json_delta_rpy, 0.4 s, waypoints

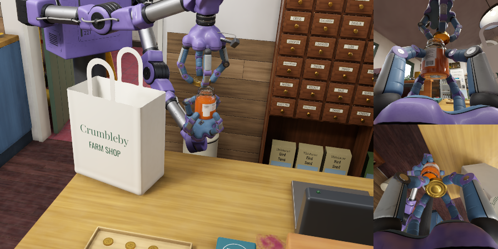R 746 -10 304, -4 5 -100, -56 -83 -2, 53, tips 0 -36 178, 36 0 178, 0 37 178, -36 0 178. L 741 17 188, 46 -36 81, -89 -22 40, 71, tips 0 44 179, 45 0 178, 0 -47 178, -43 0 178. Camera 1597 -889 732, -65 62 -44, 68 73 4

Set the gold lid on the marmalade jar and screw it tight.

{"right": {"position": {"x": -1.6, "y": 12.4, "z": -16.9}, "rotation": {"roll": 0.2, "pitch": -0.1, "yaw": 0.0}, "grip": 0.20, "thumb": {"thumb_x": 0.0, "thumb_y": 28.9, "thumb_z": -15.2}, "index": {"index_x": -41.3, "index_y": -0.4, "index_z": -25.1}, "middle": {"middle_x": -0.9, "middle_y": -42.1, "middle_z": -25.0}, "ring": {"ring_x": 40.2, "ring_y": -0.2, "ring_z": -24.9}}, "left": {"position": {"x": -3.6, "y": -10.1, "z": 1.0}, "rotation": {"roll": -0.1, "pitch": -0.3, "yaw": -0.9}, "grip": 0.29, "thumb": {"thumb_x": 2.0, "thumb_y": -32.0, "thumb_z": -15.0}, "index": {"index_x": -47.0, "index_y": 8.0, "index_z": -29.0}, "middle": {"middle_x": 1.0, "middle_y": 40.0, "middle_z": -17.9}, "ring": {"ring_x": 32.0, "ring_y": -1.9, "ring_z": -14.0}}}
